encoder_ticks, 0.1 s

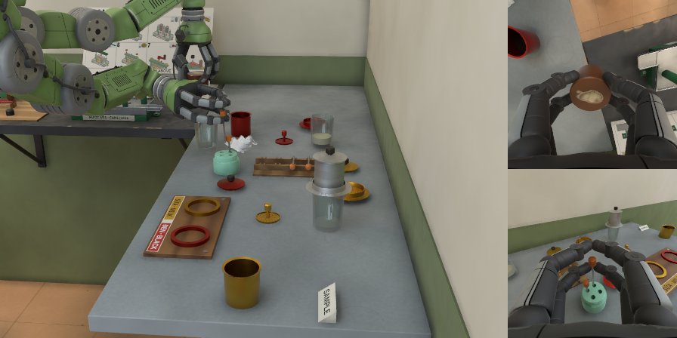R joints -55 14 36 38 47 138 -47, 511 11 141, 59 -80 -14, -80 -59 0, 0, tips 19 -6 146, 18 7 146, -18 9 145, -18 -9 145. L joints 22 9 63 43 116 153 53, 535 383 131, 0 -1 -100, -77 64 0, 30, tips 18 21 146, 18 -26 146, -18 -33 145, -18 28 146. Torso joints 738. Base. Camera 205 -1190 504, 28 89 -37, 95 -30 -1
1419,2204,2455,2479,2580,3624,1512,0,19,-6,146,18,7,146,-18,9,145,-18,-9,145,2300,2151,2760,2538,3363,3794,2655,30,18,21,146,18,-26,146,-18,-33,145,-18,28,146,738,0,0,2048

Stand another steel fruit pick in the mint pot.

1435,2194,2446,2497,2624,3590,1540,0,19,-4,145,18,4,145,-18,5,145,-18,-6,144,2300,2152,2759,2538,3363,3793,2655,15,17,4,140,21,7,132,-15,-1,134,-15,-9,129,738,0,0,2048
